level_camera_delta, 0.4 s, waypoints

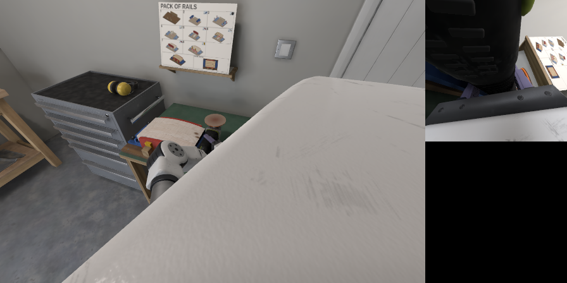R -31 586 648, -60 0 80, 0 -100 0, 61. Base. Head -52 42. Camera 665, 0 67 74, 100 0 0

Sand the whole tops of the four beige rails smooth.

R500495500501500500490 B500500500
